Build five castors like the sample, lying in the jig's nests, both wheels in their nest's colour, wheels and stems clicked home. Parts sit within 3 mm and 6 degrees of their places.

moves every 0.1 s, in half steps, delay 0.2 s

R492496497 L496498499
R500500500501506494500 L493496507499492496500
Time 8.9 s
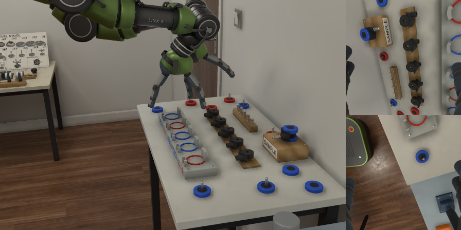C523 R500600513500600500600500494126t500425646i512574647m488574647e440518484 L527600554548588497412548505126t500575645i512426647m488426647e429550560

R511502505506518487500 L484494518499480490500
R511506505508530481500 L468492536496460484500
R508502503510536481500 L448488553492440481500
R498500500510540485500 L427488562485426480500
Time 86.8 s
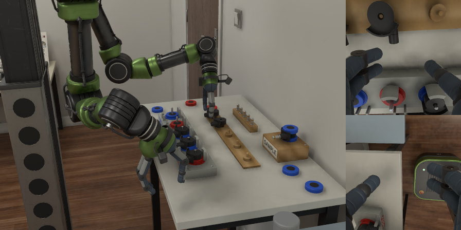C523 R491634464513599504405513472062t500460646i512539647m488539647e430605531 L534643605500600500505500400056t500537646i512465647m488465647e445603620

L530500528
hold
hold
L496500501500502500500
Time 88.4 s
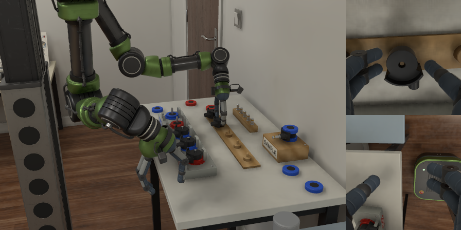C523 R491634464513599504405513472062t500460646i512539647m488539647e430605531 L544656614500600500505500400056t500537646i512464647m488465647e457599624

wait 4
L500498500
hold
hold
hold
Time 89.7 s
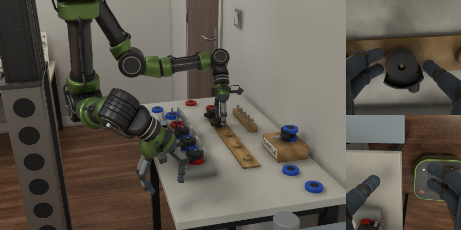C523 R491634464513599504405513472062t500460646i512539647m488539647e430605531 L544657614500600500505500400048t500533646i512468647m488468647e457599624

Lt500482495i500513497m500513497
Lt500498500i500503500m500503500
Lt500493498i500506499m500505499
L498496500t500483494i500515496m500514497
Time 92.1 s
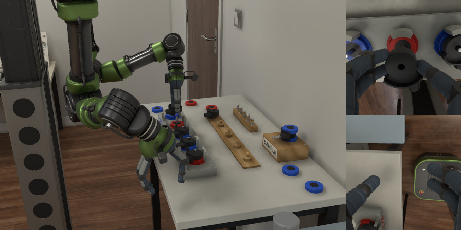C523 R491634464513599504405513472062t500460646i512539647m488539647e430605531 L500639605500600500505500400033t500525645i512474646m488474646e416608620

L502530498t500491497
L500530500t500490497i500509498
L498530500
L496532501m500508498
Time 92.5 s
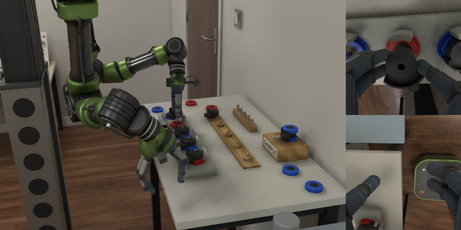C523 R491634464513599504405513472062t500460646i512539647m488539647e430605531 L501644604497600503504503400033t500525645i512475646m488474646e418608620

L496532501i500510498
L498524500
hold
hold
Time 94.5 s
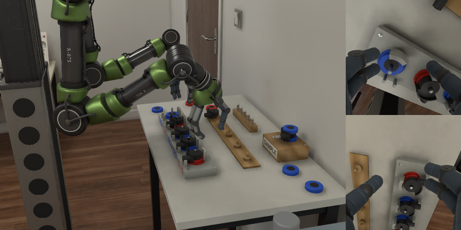C523 R526622518509599505411510456055t500464645i512536647m488536647e426607514 L507639633500600499565499424062t500540645i512461647m488461646e417608620

R564498635500472502500 L441490604497412492500
R556498638500466500500 L412490604497422492500
R552498639498460500500 L387490597499434492500
R544498642498452500500 L370492587501450492500
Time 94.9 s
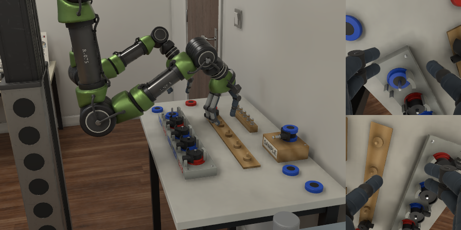C523 R537622539507600505417509445055t500464645i512535647m488536647e443608513 L503637650505600497593494463062t500540645i512461647m488461646e411607617

R538498642496448501500 L361492578501462494500
R527500646496442501500 L356492569501474496500
R519500647496438501500 L355492565502480498500
R509500648498434502500 L357494563502484498500
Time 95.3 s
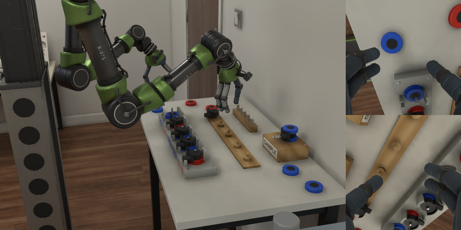C523 R546622568505600504438506421055t500464645i512535647m488536647e459605520 L479636668512599499599488500062t500540645i512461647m488461646e404605605

R501498647498432502500 L365492562502488498500
R490498646498430500500 L390494552502492500500
R483500647498432500500 L420496540502494500500
R476508644498436500500 L454498522
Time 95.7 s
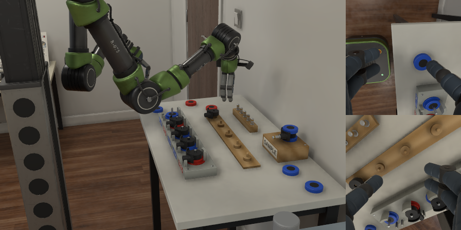C523 R548622591502600503469503405055t500464645i512535647m488536647e472599532 L457634679514599500599486509062t500540645i512461647m488461646e411604596

R474518640498442500500
R472532629498448500500
R472548614500454500500
R471570588500460502500 L500498498
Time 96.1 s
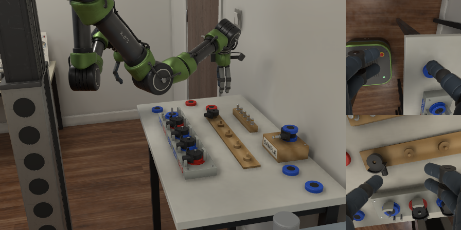C523 R544624621501600501514501401055t500464645i512535647m488536647e481590547 L447634685515599501598485512062t500540645i512461647m488461646e416605599

R472584566500466502500
R478582535500474500500
R486564514502482500500
R492538501502490500500
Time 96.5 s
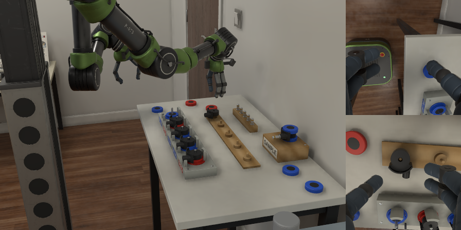C523 R540637637500600499538500407055t500464645i512535647m488536647e485581558 L447634685514599501598486511062t500540645i512461647m488461646e416605599

hold
hold
hold
hold
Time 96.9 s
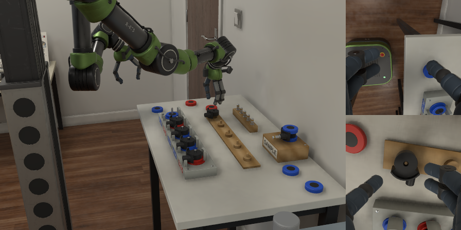C523 R538644638500600500543500410055t500464645i512535647m488536647e486579560 L447634685514599501598486511062t500540645i512461647m488461646e416605599

hold
hold
hold
R498498496
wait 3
R501514496500498498500
R505532493500496498500
R505550493
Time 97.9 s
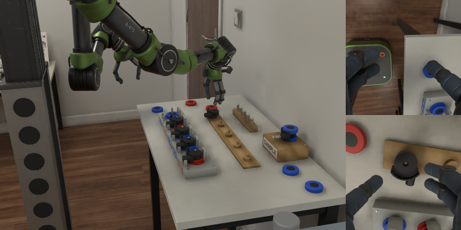C523 R538644638500600500543500410055t500464645i512535647m488536647e486580560 L447634685514599501598486511062t500540645i512461647m488461646e416605599

R503558496
R500552498
R500542498
R498522498
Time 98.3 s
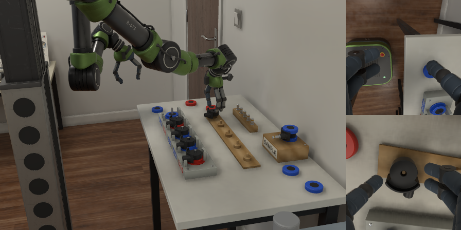C523 R539653637500600500545500411055t500464645i512535647m488536647e488577561 L447634685514599501598486511062t500540645i512461647m488461646e416605599

L498498496
hold
hold
hold
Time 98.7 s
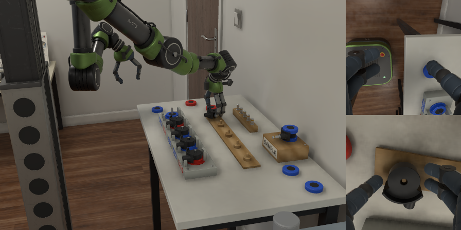C523 R539658637500600500545500411055t500464645i512535647m488536647e489575563 L447634685514599501598486511062t500540645i512461647m488461646e416605599

Rt500504500i500496500m500496500
Rt500508500i500493500m500493500
Rt500510499i500492499m500492499
Rt500502500i500497500m500497500
Rt500504500i500495500m500495500
Rt500506499i500495499m500495499
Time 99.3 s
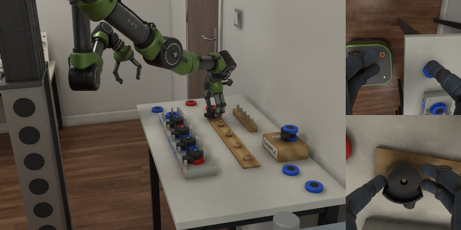C523 R539658637500600500545500411043t500470645i512530647m488530647e489575563 L447634684514599501598486511062t500540645i512461647m488461646e416605599

Rt500522493i500483496m500483496
Rt500503499i500497499m500497499
Rt500511497i500489498m500490498
Rt500520493i500482495m500483495
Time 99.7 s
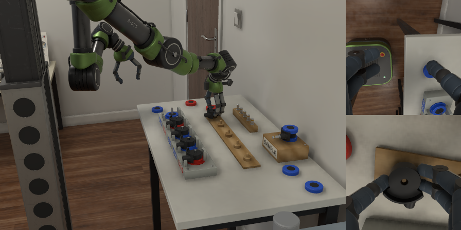C523 R539658637500600500545500411033t500475644i512526646m488525646e489575563 L447634684514599501598486511062t500540645i512461647m488461646e416605599

R500494498t500520493i500483495m500484495
R500478498t500518494m500485496
R498458496t500516495i500486496m500487497
R487438494t500514496i500487497m500489497
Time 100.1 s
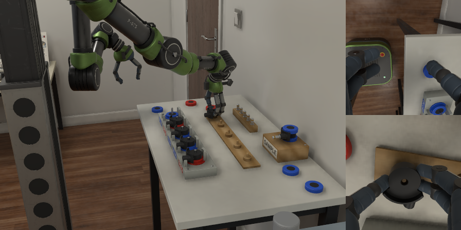C523 R539657637500600500545500411032t500476644i512525646m488524646e489575563 L447634684514599501598486511062t500540645i512461647m488461646e416605599

R469426492t500513496i500488497m500490497
R433430484t500512497i500489497
R398444477t500511497i500490497m500491498
R371464470m500492498
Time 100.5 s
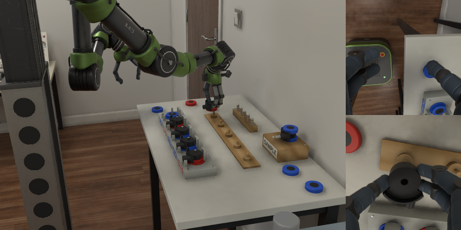C523 R536646637501600500545500411032t500476644i512525646m488524646e485580560 L447634684514599501598486511062t500540645i512461647m488461646e416605599

R359480468500500502500t500510498i500491498
R359490468
R367494471m500493498
R392496475t500509497i500492498
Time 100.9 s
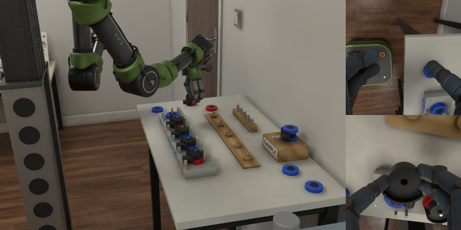C523 R517640633501600500545500411033t500475645i512525646m488525646e470594550 L447634684514599501598486511062t500540645i512461647m488461646e416605599

R423498482t500507498i500493499m500494499 L500500498
R458498489i500494499m500495499
Rt500506499
hold
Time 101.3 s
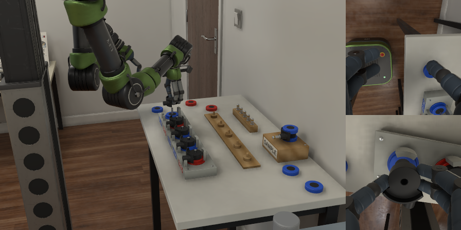C523 R496640629500600500545500411033t500475645i512525647m488525646e458601542 L447634684514599501598486511062t500540645i512461647m488461646e416605599

R498498498m500495499
Rt500505499i500495499m500496499
Rm500497499
Rt500504499i500496499
R498500498
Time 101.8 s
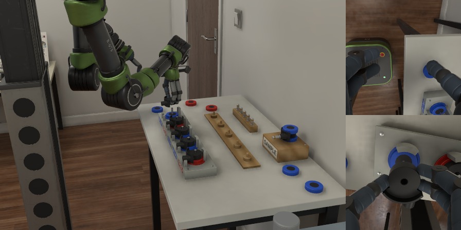C523 R495640629500600500545500411034t500475645i512525647m488525647e457601541 L447634684514599501598486511062t500540645i512461647m488461646e416605599

R498500498
hold
Rt500505499i500495499
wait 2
R500510498
R502522498
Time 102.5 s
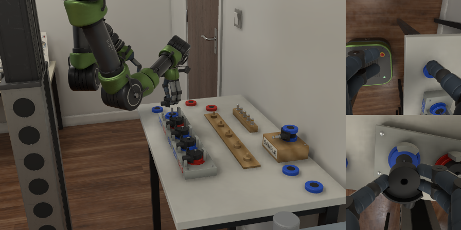C523 R495640629500600500545500411034t500474645i512525647m488525646e457601541 L447634684514599501598486511062t500540645i512461647m488461646e416605599

R502530498
R500528498
R498528498
R498530498
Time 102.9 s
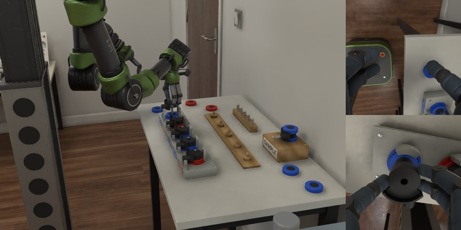C523 R495644629500600500545500411034t500474645i512525647m488525646e457601541 L447634684514599501598486511062t500540645i512461647m488461646e416605599

R498532498
R498532498
R498522498
hold
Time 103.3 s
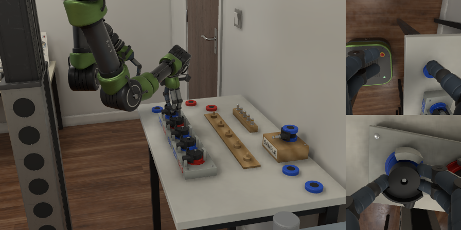C523 R495649629500600500545500411034t500474645i512525647m488525646e457602540 L447634684514599501598486511062t500540645i512461647m488461646e416605599

hold
hold
Rt500503499i500496499m500498500
R499496496t500501500i500499500m500499500
R500494498t500499500i500501500m500501500
